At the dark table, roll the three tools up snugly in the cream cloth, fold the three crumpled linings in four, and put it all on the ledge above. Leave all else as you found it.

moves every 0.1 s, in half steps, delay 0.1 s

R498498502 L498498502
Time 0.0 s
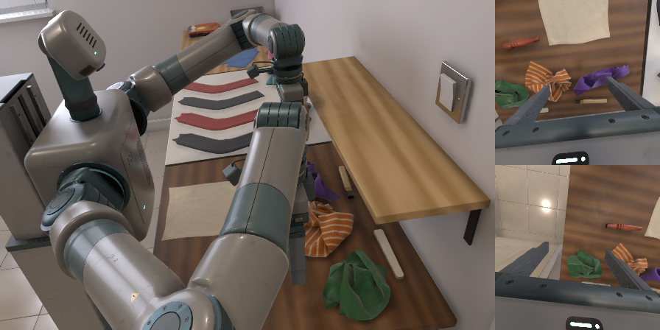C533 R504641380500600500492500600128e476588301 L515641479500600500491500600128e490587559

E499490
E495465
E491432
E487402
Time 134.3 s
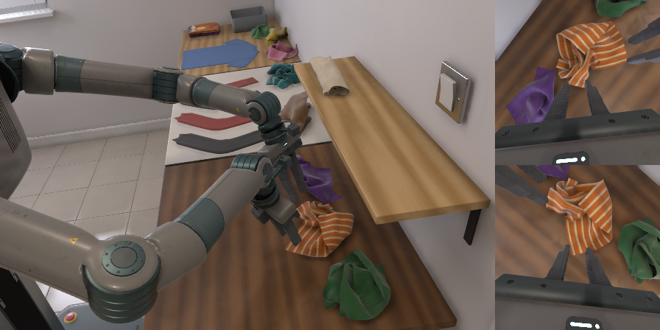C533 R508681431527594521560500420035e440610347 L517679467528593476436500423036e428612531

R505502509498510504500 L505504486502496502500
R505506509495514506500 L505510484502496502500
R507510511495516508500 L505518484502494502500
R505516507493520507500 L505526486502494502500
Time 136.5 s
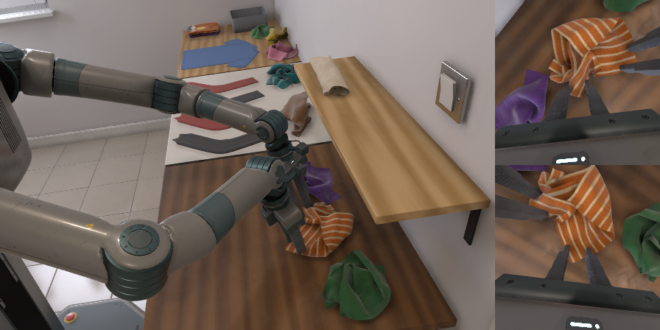C533 R511690432523597511545500411035e442613358 L520690462527594480440500420035e429616521

L498498500
R498500500 L498500500
R500502500 L498502498
R500504500 L500504498
R500504502500500500494 L500504498500500500494
R500506500
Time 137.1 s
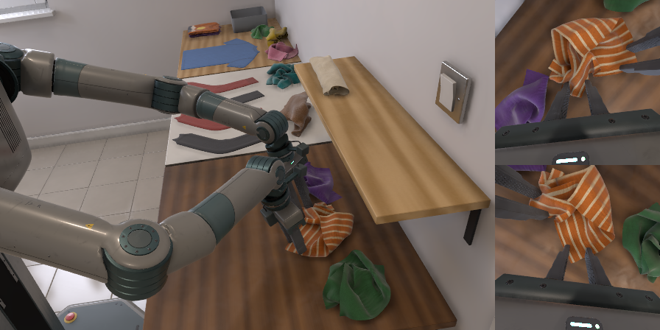C533 R511690432523597511545500411035e442613358 L520690462527594480440500420034e430616521

L498504500
hold
R498504500500500500495 L498506500500500500496
hold
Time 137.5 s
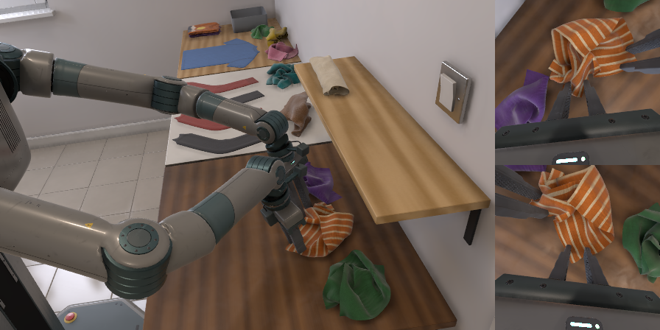C533 R511690432523597511545500411025e442613359 L520690462528594480440501420025e430616520

R498504500500500500496 L496506500500500500496
R498506500
R498506500500500500495 L496504500500500502495
hold
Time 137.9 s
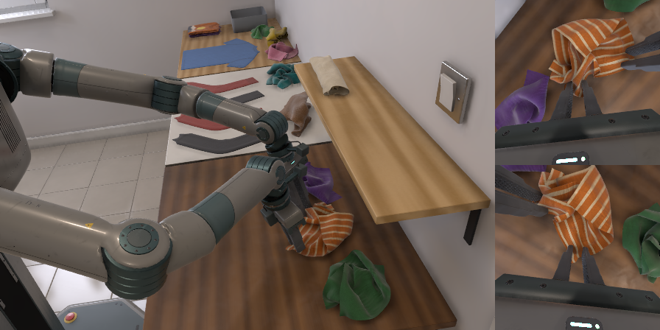C533 R511690432523597511545500411016e442613359 L521690462528594480440501420016e430616520

R498504500500500500496 L496506498498500502496
hold
R498506500500500500496 L496506500498500500497
L496506500500500500500
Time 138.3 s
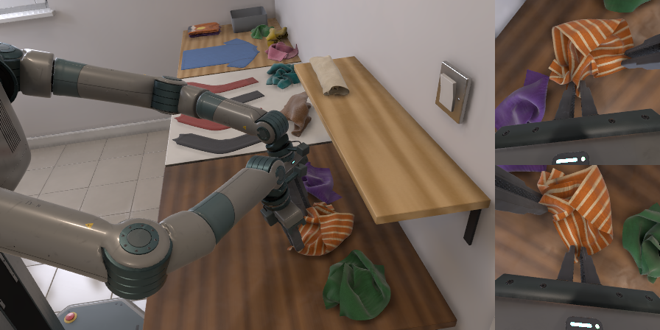C533 R511690432523597511545500411007e442613359 L521690462528594480440500420009e430616520

L496506500500500500497
R498504498
R498504498500500500497
R498506498
